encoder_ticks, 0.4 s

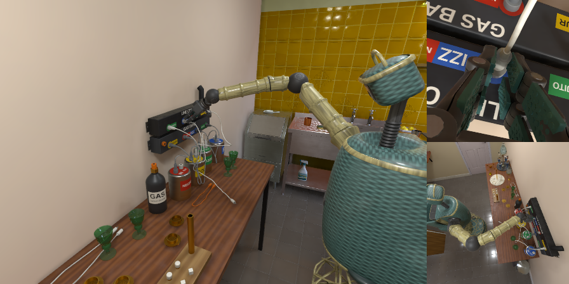R joints 134 31 39 79 -81 -37 45, 1026 -276 432, 74 1 -67, -2 100 -1, 15. Torso joints 683. Base. Camera 256 916 804, 42 -84 -35, -89 -45 1
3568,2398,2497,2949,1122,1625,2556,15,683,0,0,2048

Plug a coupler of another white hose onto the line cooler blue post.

3554,2389,2498,2927,1121,1637,2553,0,683,0,0,2048
